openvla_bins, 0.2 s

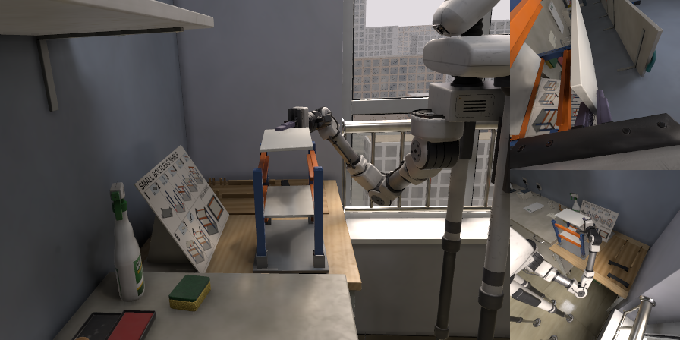R 76 -114 1253, -65 27 -71, -7 -95 -29, 8. Base. Camera 579, -5 -96 -28

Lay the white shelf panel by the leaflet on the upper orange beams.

130 153 135 127 128 130 1 128 128 128
